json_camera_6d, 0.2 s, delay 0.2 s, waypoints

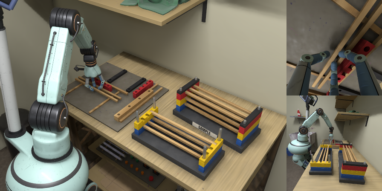R -269 -47 1697, 4 79 61, 64 -49 59, 28, tips 0 -22 147, 19 11 147, -19 11 147. Base. Camera 1033, -4 -79 -61
{"arm": {"position": [-0.269, -0.047, 1.697], "rotation": [-0.763, -0.370, 0.530, 0.645, -0.491, 0.586], "gripper": 0.028, "thumb": [0.000, -0.022, 0.147], "index": [0.019, 0.011, 0.147], "middle": [-0.019, 0.011, 0.147]}, "base": [0.000, 0.000, 0.000]}

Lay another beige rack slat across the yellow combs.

{"arm": {"position": [-0.271, -0.043, 1.696], "rotation": [-0.763, -0.371, 0.529, 0.645, -0.488, 0.588], "gripper": 0.028, "thumb": [0.000, -0.021, 0.147], "index": [0.017, 0.010, 0.147], "middle": [-0.019, 0.011, 0.147]}, "base": [0.000, 0.000, 0.000]}
